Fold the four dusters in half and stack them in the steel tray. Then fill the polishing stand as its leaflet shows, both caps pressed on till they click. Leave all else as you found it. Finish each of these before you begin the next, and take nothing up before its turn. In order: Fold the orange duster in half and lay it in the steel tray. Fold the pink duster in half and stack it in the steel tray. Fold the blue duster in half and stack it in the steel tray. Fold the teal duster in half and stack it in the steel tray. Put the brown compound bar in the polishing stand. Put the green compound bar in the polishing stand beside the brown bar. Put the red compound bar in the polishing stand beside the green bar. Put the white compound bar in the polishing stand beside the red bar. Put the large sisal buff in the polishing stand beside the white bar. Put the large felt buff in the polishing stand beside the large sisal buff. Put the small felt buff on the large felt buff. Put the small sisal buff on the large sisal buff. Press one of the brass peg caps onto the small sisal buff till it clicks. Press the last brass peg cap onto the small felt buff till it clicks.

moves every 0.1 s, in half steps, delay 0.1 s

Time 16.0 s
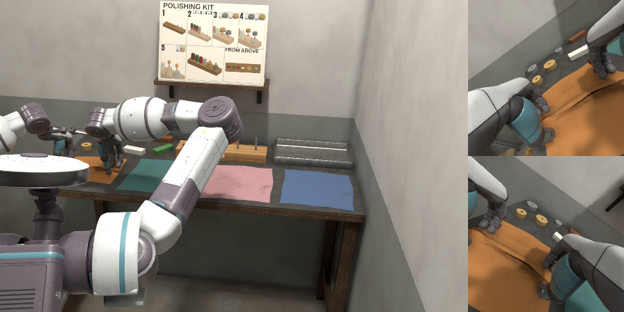C525 R390689626499600500511501599038t521529653i530586655m505587654e495615561 L344689632500600500489500401037t521471653i530414654m506413654e252664537

Ri500501499
hold
Li500500501
hold
Rt500502500
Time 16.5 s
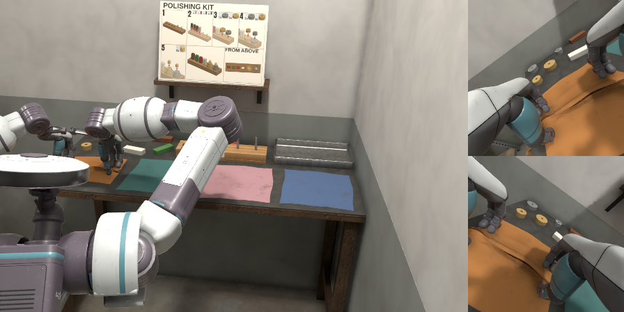C525 R390690626500600499511501599038t521529653i530587654m506587654e495615561 L344689632500600501489501401037t521471653i530413655m506413654e252664537

Rt501507499i500497500m500498500
Rt501513497i500493499m500496499 Lt500500501
Rt501514497i500493499 Li500499500
Rt500507498
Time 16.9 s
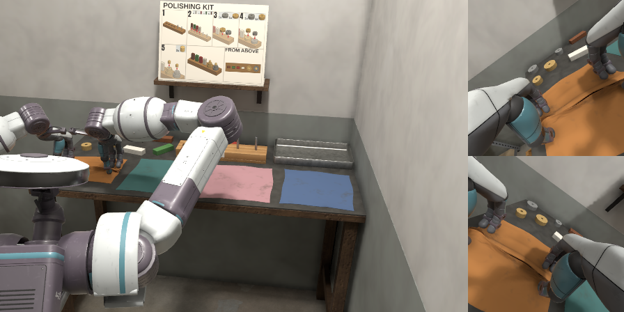C525 R390690626500600499511501599027t522537652i530583654m506587654e495615561 L344689632500600501489501401037t521471653i530414655m506413654e251664537

Rt499488502i500507501m500502501 Lt501502500i500498500m500499500
Rt499483503i500513502m500506502 Lt501506500i500494500m500495500
R498508499t499481502i500518501m500511501 L499510502t501511500i500489500m500492500
Rt500485501i500520501m500516501 Lt501516500i500484500m500490501
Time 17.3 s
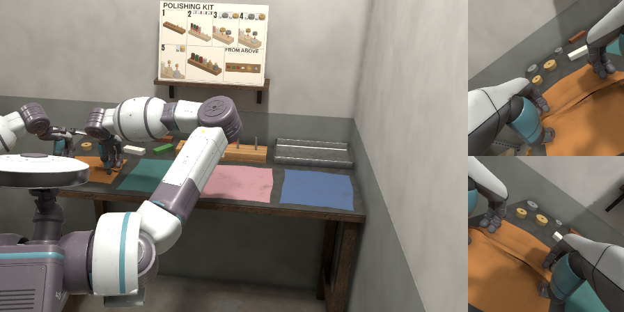C525 R390690626500600500511500599038t521529653i530587654m506588654e495615561 L344689632500600500489500401039t521471653i530411655m506411654e252664537

Rt500483500i500522499m500520500 Lt501521499i500482499m500487500
Rt500481500i500523499m500522500 Lt500524499i500481498m500486500
Rt501479499i500522498m500522499 L501510503t500525498i500482498m501483499
R501510503t501479498i501518498m500522499 Lt500523498i500483498m501481500
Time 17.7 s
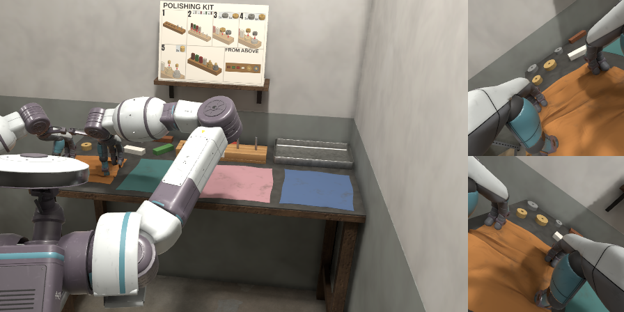C525 R390690626500600499511501599079t521510653i530612654m506606653e495615561 L344690632500600500489500401077t522492653i530390654m506398654e252664537

Rt501482498i501514498m500521499 L499510502t500520497i500494500m501478499
Rt500485498 Lt500507500i500498502m500477499
Rt499498500i500499501m500506501 Lt499498502i500500502m500478499
Rt500519502i499483503m500492502 L501510503t499493503m500484499
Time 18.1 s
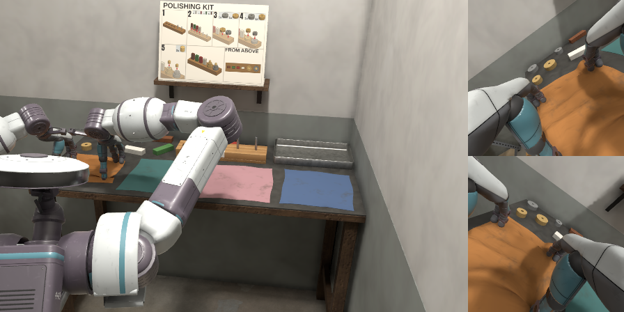C525 R390690626500600500511500599116t522490651i530629652m506626652e495615561 L344690632500600501489501401114t522512651i530379654m506377653e251664537

Rt501536502i499472504m500484502 Lt500493502
R501510503t502547498i499467501m500479501 Lt500493502m499494500
R501512503i500474500m500483500 Lt500490502i501505501m499502501
Rt501524496i500480498m500487499 L500512504t501483503i500511502m499508502
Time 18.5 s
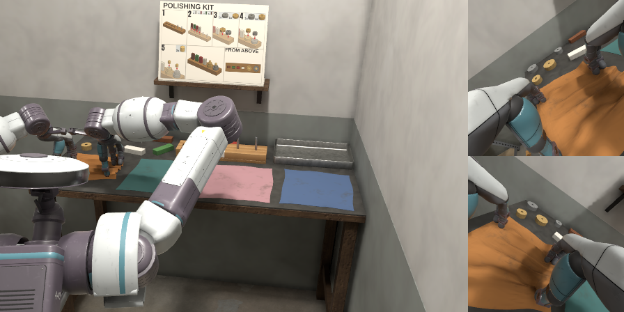C525 R390690626500600500511500599059t522527653i529604656m506609654e495615561 L344690631500600500489500401113t521508653i529378654m507370653e252664537

Rt500509497i500480497m500486499 Lt501475503i500516502m499512502
R501512498t499498500i500484498 L498512504t501473502i500516502m500512502
R501510498t499493502i500489499m500493500 Lm500509501
Rt499492503m500496501 L498514504t501486500i500507500
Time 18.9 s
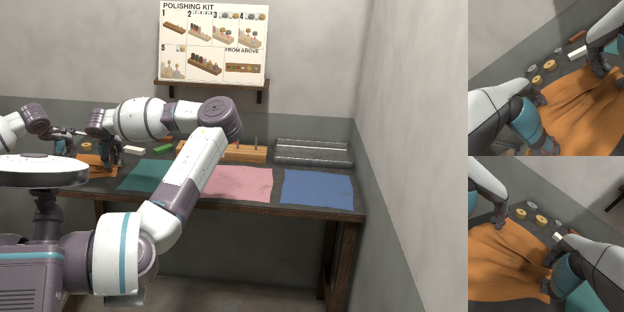C525 R390690626499600500511500599031t523541650i530591654m506594653e495615561 L344689632500600500489500401088t521494655i530390656m506381655e252664537

Rt499493502i500496500 L498512504t501495499i500502499m500501499
Lt501500499i500500499
Rm500498500 Lt500501499i500499499
Rt500497500 L499510502i500500499m500501500
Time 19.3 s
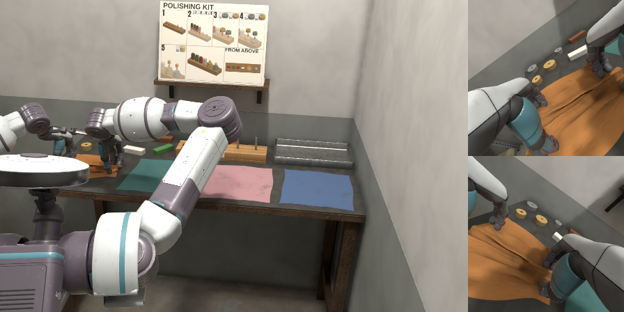C525 R390690626500600500511500599038t522533652i530590654m506592654e495615561 L344689632500600500489500401084t521492654i530392655m506383654e252664537

Ri500497500 Lt500501499m500502500
Ri500498500
Rt500498501 Lm500503500
Li500501500
L500510500m500503500
Rm500499500
R499508497t500498500 Lm500503500
hold
R500510500
R500510500
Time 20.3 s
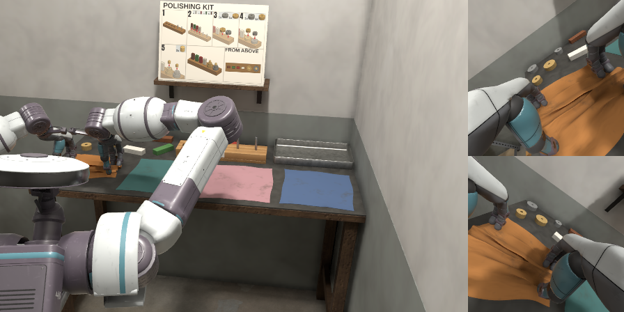C525 R390690626500600500511500599041t521530653i530590655m506591654e495615561 L344689632500600500489500401083t521492653i530392655m506386654e252664537

hold
L499512502
hold
hold
L498510499
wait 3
R500504500t501508499i500492499m500497500e502510505 L499506502t501491500i500507500m500505500
R500498500t502521495i500484497m500492498 L500502500t501477499i500516500m500509500
R500490500t503533489i500476494m500488497 L500492500t502462495i499525498m500514499
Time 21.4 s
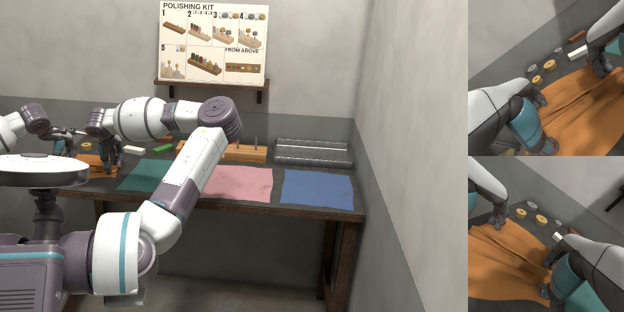C525 R390690626500600500511500599039t522531653i530590655m506591654e495616561 L344689632500600500489500401082t521492653i530392655m506387654e252664537

R498478499t503532487i500478493m500487496 L499484497t503460492i499527496m500516498
R500472500t502522491i500485495m501490498 L500476496t503468490i500524494m500519497
R500470500i500486496m501493499e500494496 L500474496t502479493i500519495m500518498
R500474500t502518493i499484495m500494499e501498498 L501476494t497522507i501490504m500497502
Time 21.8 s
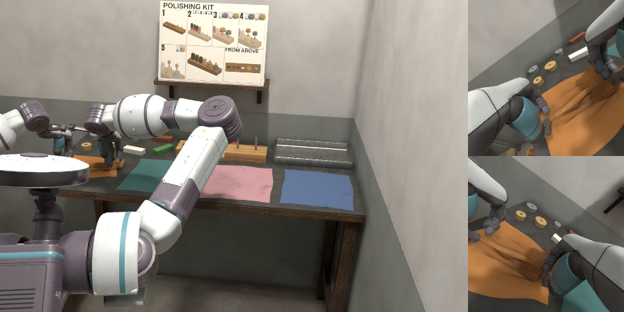C525 R390686626500600499511501599000t524554647i530573651m506577651e495614560 L344686632500600500489500401014t524449646i529423651m506406652e252663537

R499486502t502519492i499482494m500493498 L500486496t497524509i500489505m500494503
Rt502521491i499481493m500492498 Lt498518507i500493504m500496502
R500502500i500479492m500492498 Lt499500502i500505501m500506501
R500500500t502522490i499478492m500492498 Lt500495500i500510500m500510500
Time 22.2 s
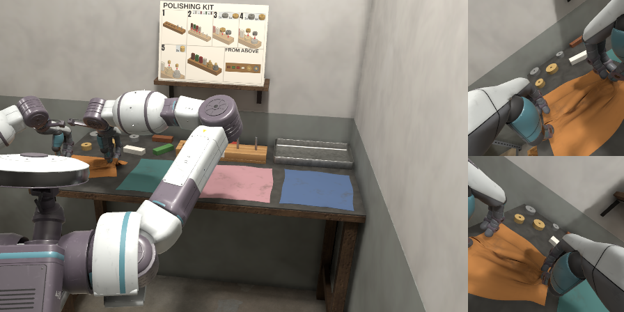C525 R390682626500600499511501599000t523555648i530574653m506574651e495614560 L344683631500600500489500401033t521465653i530417654m506407654e252661537

Rt502521491i499479492m500493498 L500500500t500505500i500495500m500505500
R500498500t500507497i499490496m500502500 L500496500t500511500i500488500m500498500
R500498500503500499500t499482503i500509500m500515502 L500496500t500512500i500486500m500495500
R501496498t498466505i500521501m500522502 L501494498i500493500
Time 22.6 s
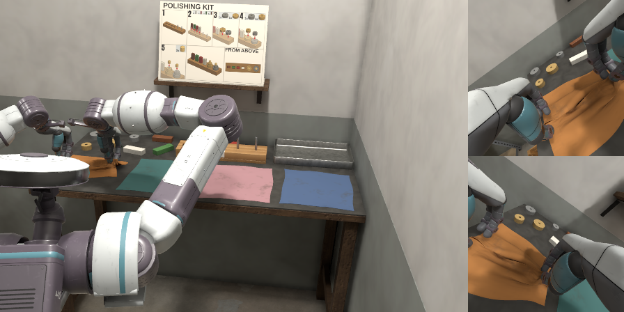C525 R390682626500600499511501599000t523555649i530574654m506573652e495614560 L344683631500600500489500401031t521467653i530417655m506414654e252661537

R499494497t498463504i500525501m500520501 L500492496
R499492497t499478502i500516501m500511501 L501490494
R499490497i500505500 L500490491
R500490496 L501490489
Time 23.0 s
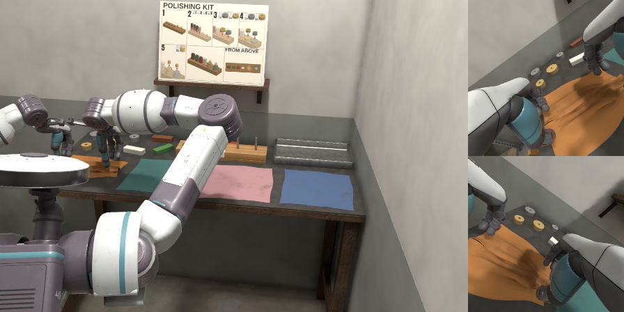C525 R390681626500600500511500599055t521521653i530596654m506596654e495613559 L344681630500600500489500401043t521474653i530410655m506410654e252660537

R501490494 L500492487
R501488494 L500492482
R498488495 L499492479
R499488493 L500492478
